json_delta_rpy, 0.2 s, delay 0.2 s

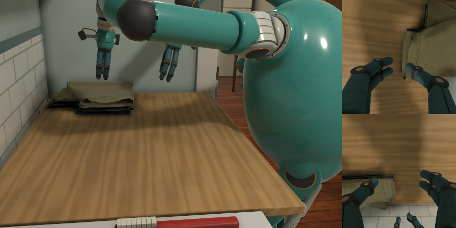R 366 219 162, 21 19 -96, -72 69 -2, 81, tips 0 -50 145, 12 49 147, -12 49 147. L 499 372 165, 23 -3 -97, 71 -68 18, 23, tips 0 21 146, 12 -19 147, -12 -19 146. Base. Camera -352 1099 412, 58 -75 -33, -78 -62 2

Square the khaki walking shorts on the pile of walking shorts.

{"right": {"position": {"x": -5.2, "y": -1.7, "z": 1.1}, "rotation": {"roll": -0.6, "pitch": 0.2, "yaw": 0.0}, "grip": 0.71, "thumb": {"thumb_x": 0.0, "thumb_y": -0.9, "thumb_z": 0.0}, "index": {"index_x": 0.0, "index_y": 1.3, "index_z": 0.0}, "middle": {"middle_x": 0.0, "middle_y": 1.3, "middle_z": 0.0}}, "left": {"position": {"x": -18.4, "y": 6.5, "z": 3.5}, "rotation": {"roll": 0.9, "pitch": 0.6, "yaw": 0.0}, "grip": 0.29, "thumb": {"thumb_x": 0.0, "thumb_y": 2.8, "thumb_z": 0.0}, "index": {"index_x": 0.0, "index_y": -3.8, "index_z": 0.0}, "middle": {"middle_x": 0.0, "middle_y": -2.5, "middle_z": 0.0}}}
